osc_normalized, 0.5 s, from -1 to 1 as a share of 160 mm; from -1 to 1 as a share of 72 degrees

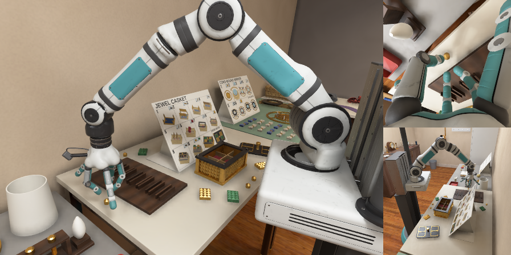R 626 163 62, 0 0 -100, -35 -94 0, 30, tips 0 -23 146, 113 -37 129, 13 19 146, -14 19 147, -110 -36 132. Base. Camera 144 663 518, 35 -87 -35, -92 -38 5

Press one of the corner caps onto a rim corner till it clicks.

[-0.004, 0.002, -0.249, 0.000, 0.000, 0.000, 0.62, 0.000, 0.000, 0.000, 0.000, 0.000, 0.000, 0.000, 0.000, 0.000, 0.000, 0.000, 0.000, 0.000, 0.000, 0.000, 0.000, 0.000, 0.000]
